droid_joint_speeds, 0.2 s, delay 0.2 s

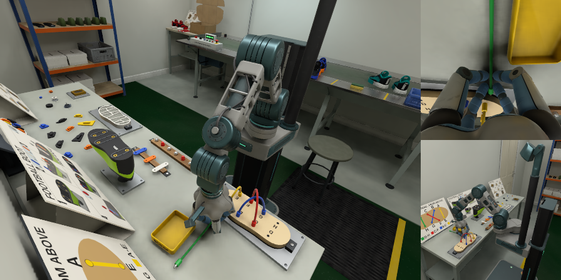R joints -60 47 38 103 -1 50 139, 476 226 22, -20 -4 -98, -57 -81 15, 20, tips 0 -19 158, 19 0 158, 0 19 157, -20 0 157. Torso joints 583. Base. Camera 817 487 609, -62 -55 -57, -70 71 7

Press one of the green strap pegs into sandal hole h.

[0.00, 0.00, 0.00, 0.00, 0.00, 0.00, 0.00, 0.88, 0.000, 0.014, -0.001, -0.012, 0.000, -0.001, 0.000, -0.012, -0.001, 0.009, 0.000, 0.000, 0.000, 0.000, 0.000, 0.00]
